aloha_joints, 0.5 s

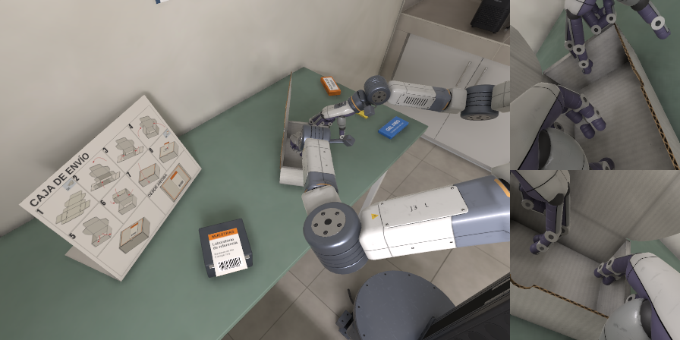R joints 37 19 -49 84 39 -53 13, 597 -9 56, 1 19 -98, 84 53 11, 96, tips 16 -11 123, 24 106 124, 7 105 126, -10 39 64, -21 39 59. L joints 51 41 -72 91 56 -42 8, 576 123 52, 4 -3 -100, -74 67 -5, 30, tips 15 -24 124, 24 -70 125, 6 -69 125, -10 -40 67, -21 -39 59. Torso joints 811. Base. Camera 185 711 764, 49 -45 -75, -68 -73 0
[0.883, 0.714, -1.256, 1.593, 0.970, -0.736, 0.142, 0.31, 0.015, -0.024, 0.124, 0.024, -0.070, 0.125, 0.006, -0.069, 0.125, -0.010, -0.040, 0.067, -0.021, -0.039, 0.059, 0.653, 0.331, -0.860, 1.460, 0.687, -0.925, 0.229, 1.00, 0.016, -0.011, 0.123, 0.024, 0.106, 0.124, 0.007, 0.105, 0.126, -0.010, 0.039, 0.064, -0.021, 0.039, 0.059, 0.811, 0.000, 0.000, 0.000]

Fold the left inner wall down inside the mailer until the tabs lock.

[0.818, 0.638, -1.283, 1.414, 0.986, -0.613, 0.045, 0.31, 0.015, -0.025, 0.124, 0.024, -0.070, 0.125, 0.006, -0.069, 0.125, -0.010, -0.040, 0.067, -0.021, -0.039, 0.059, 0.664, 0.315, -0.868, 1.407, 0.718, -0.926, 0.202, 1.00, 0.015, -0.012, 0.123, 0.023, 0.106, 0.124, 0.007, 0.106, 0.126, -0.010, 0.042, 0.069, -0.021, 0.039, 0.059, 0.809, 0.000, 0.000, 0.001]
